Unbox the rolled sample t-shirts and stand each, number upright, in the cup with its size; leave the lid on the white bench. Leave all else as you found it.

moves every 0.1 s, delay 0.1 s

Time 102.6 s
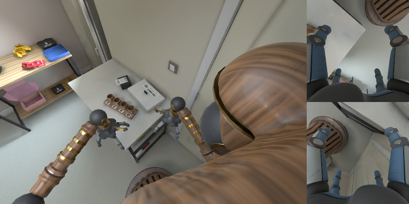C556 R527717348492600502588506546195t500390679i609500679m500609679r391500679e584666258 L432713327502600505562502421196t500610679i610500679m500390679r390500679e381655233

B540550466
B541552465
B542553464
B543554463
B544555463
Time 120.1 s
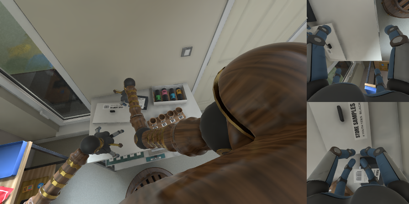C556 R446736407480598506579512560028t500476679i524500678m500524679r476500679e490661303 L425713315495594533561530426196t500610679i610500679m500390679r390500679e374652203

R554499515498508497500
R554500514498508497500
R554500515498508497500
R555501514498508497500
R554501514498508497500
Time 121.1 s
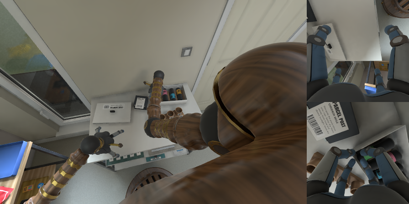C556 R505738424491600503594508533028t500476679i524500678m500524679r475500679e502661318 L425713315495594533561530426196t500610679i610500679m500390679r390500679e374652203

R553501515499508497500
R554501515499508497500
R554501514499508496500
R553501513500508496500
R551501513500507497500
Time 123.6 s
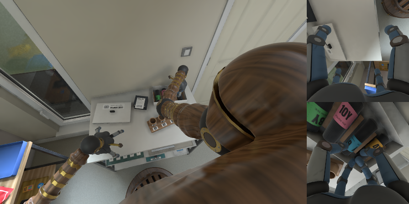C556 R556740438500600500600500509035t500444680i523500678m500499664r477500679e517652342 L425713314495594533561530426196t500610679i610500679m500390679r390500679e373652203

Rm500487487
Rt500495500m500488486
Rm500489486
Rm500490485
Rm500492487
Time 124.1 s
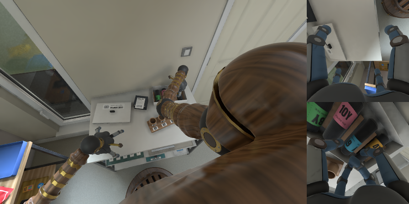C556 R556740438500600500600500509028t500430679i523500678m500478641r477500679e517652342 L425713314495594533561530426196t500610679i610500679m500390679r390500679e373652203

R500500498m500495489
R500505499m500497491
R500512499m500499493
R501521499m500499493
R500528499m500500494
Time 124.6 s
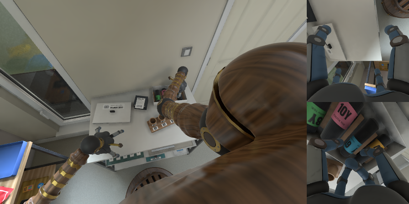C556 R556746438500600500600500509023t500430679i523500678m500473627r477500679e519652343 L425713314495594533561530426196t500610679i610500679m500390679r390500679e373652203

R500524499m500500494
R500515499m500501494
R500506499m500501494
Rm500501494
Rm500501495
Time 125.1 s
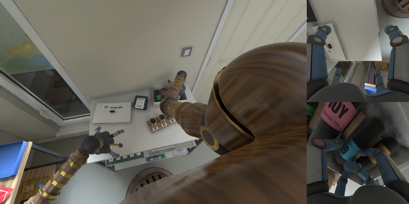C556 R556754438500600500600500509024t500430679i523500678m500474617r477500679e522652344 L425713314495594533561530426196t500610679i610500679m500390679r390500679e373652203

R500499498
Rt500514500
Rt500522500
Rt500521500
Rt500514500r501499500
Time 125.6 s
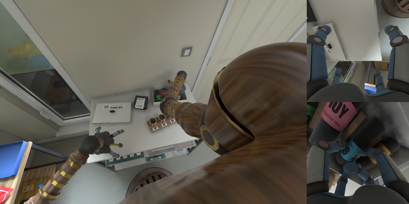C556 R556754438500600500600500509011t500444680i523501678m500474614r477501679e522652344 L425713314495594533561530426196t500610679i610500679m500390679r390500679e373652203

Rt500510499
Rr501498500
Ri499498500
Rt500507498
Rr501496499
Rr502494499
hold
Rr501497500
Rr501499500
R500497499
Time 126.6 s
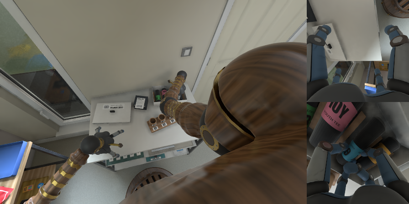C556 R556754438500600500600500509006t500448680i523502679m500474614r477501679e522652344 L425713314495594533561530426196t500610679i610500679m500390679r390500679e373652203

R500488499r501497499
R500477499r501497499e490499499
R500465498502496501500r501498500e487501495
R499458498504491501500r500498500
R499460496505486502500
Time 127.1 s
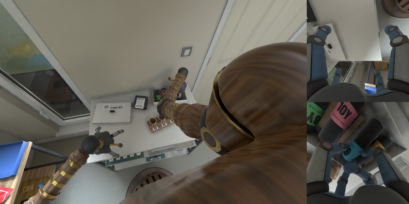C556 R556740438499600503599501515006t500449680i523502679m500474614r477502679e517653340 L425713314495594533561529426196t500610679i610500679m500390679r390500679e373652202

R498465494506483502500
R497471492507482502500
R495476492507482502500
R495481490507483502500
R495484489508483501500
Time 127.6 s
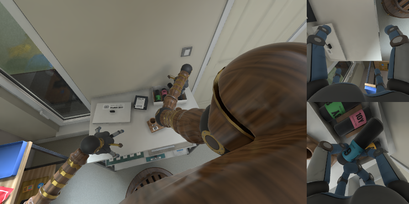C556 R554726435494599514590500544005t500449680i523503679m500474614r477502679e515659332 L425713314495594533561529426196t500610679i610500679m500390679r390500679e373652203

R494486489508483501500
R494488488508483500500
R494490487508483500500
R493492487509483500500
R493493487509483500500
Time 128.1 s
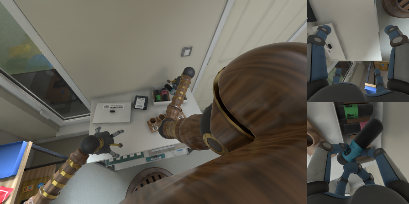C556 R551720430488596526571490569005t500449680i523502679m500474614r477502679e520667318 L425713315495594533561529426196t500610679i610500679m500390679r390500679e373652203

R493494486509483499500
R492495486509483499500
R493495486510484499500
R493496486510484498500
R493497485510484498500
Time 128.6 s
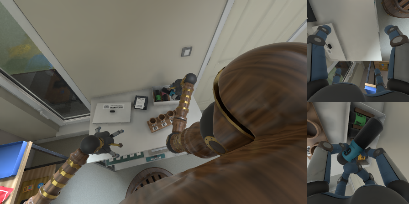C556 R546717423480590539543473586005t500449680i523502679m500474614r477502679e533675297 L425713315495594533561529426196t500610679i610500679m500390679r390500679e373652203

R493497485510484498500
R493497485511484498500
R493497485511485497500
R492498485511485497500
R492498485512485497500e538497470
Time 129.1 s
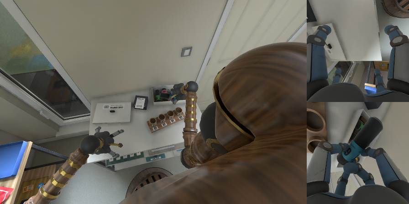C556 R541715416473583549515453587005t500449680i523502679m500474614r477502679e551676279 L424713315495594533561530426196t500610679i610500679m500390679r390500679e373653203

R493498485512486496500e539494471
R493498485512486496500e536492473
R492498485512486496500e533491474
R492499485513486495500
R492499485513487495500
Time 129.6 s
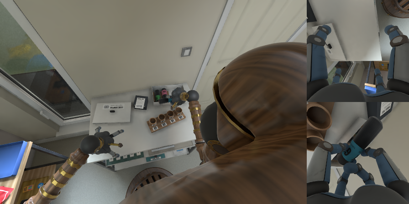C556 R536715409466574559487435575005t500449680i523502679m500474614r477502679e571672264 L424713315495594533561529426196t500610679i610500679m500390679r390500679e373653203

R492499484513487495500
R493499484513487494500
R492498484513488494500
R492498484514488494500
R492499484514489493500
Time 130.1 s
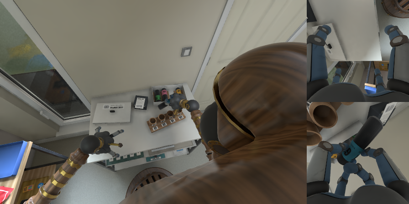C556 R531714402460564566466423554005t500449680i523502679m500474614r477502679e583666255 L424713315495594533561530426196t500610679i610500679m500390679r390500679e373653204

R492499484514490493500
R492499484514490493500
R492499484514490492500
R492499484515490492500
R491499484515491492500
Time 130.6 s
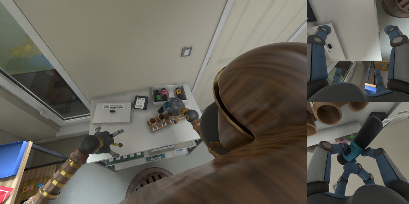C556 R526713393455550574444420520005t500449680i523502679m500474614r477502679e597657247 L424713315495594533561530426196t500610679i610500679m500390679r390500679e373653204

R492500484515492492500
R492499485515493492500
R492499485515493491500
R491499484515493491500
R491500484515494491500
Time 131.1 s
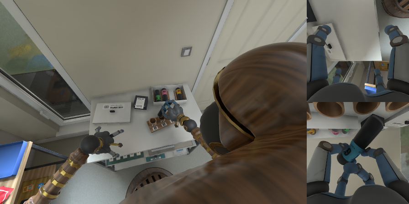C556 R522713386452537579431428492005t500449680i523502679m500474614r477502679e602653244 L424713315495594533561530426196t500610679i610500679m500390679r390500679e373653204

R492500485516495490500
R493500486516496490500
R493500486516496491500
R493500487516497491500
R493501487515497490500
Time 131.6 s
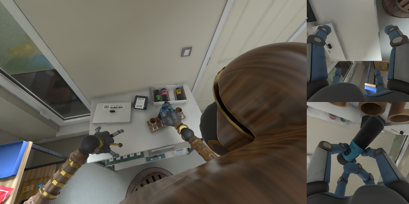C556 R518713379450522584421448467005t500449680i523502679m500474614r477502679e599653238 L424713315495594533561530426196t500610679i610500679m500390679r390500679e373653204

R493501488515498489500
R494502489516499490500
R495502491516499490500
R495503491515499490500
R496502493513500492500
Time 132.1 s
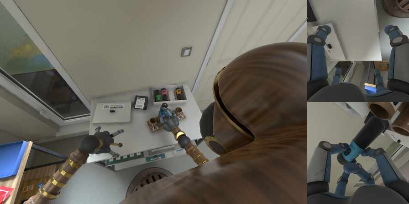C556 R514714374451506587415477453005t500449680i523502679m500474614r477502679e589656232 L424713315495594533561530426196t500610679i610500679m500390679r390500679e373653204

R498502495510501494500
R499501497506500496500
R500500498
R501499499501500500500
hold
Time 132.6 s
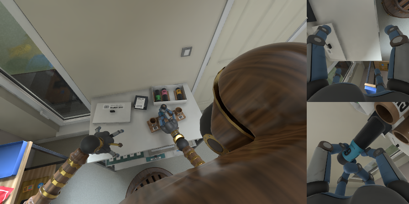C556 R513714372451499587413490452005t500449680i523502679m500474614r477502679e583658231 L424713315495594533561530426196t500610679i610500679m500390679r390500679e373653204

hold
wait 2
R501500500
hold
hold
R501499499
